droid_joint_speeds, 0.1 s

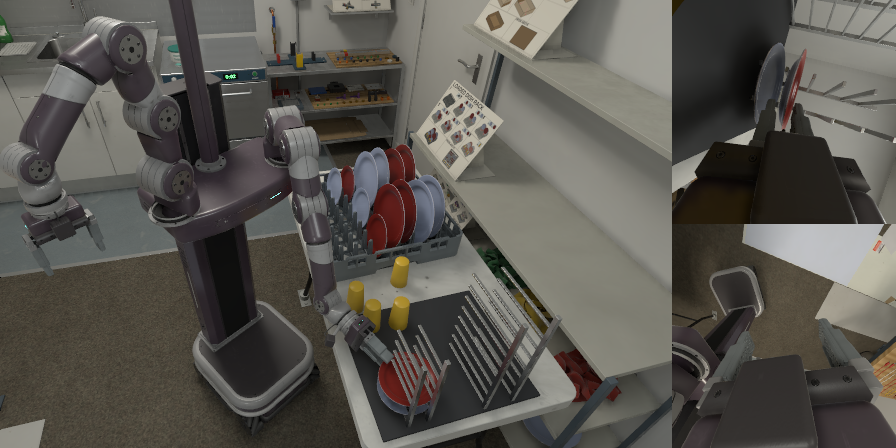R joints 76 -4 6 126 0 51 -75, 127 -447 439, 0 0 -100, 0 -100 0, 94. L joints -25 83 55 16 32 -53 76, 626 27 78, 97 1 -25, 25 0 97, 25. Torso joints 804. Base. Camera 955 -538 1083, -52 56 -65, 72 70 3

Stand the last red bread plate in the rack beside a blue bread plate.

[0.00, 0.00, 0.00, 0.00, 0.00, 0.00, 0.00, 0.00, 0.00, 0.00, 0.00, 0.00, 0.00, 0.00, 0.00, 0.74, 0.000, 0.000, 0.000, 0.00]
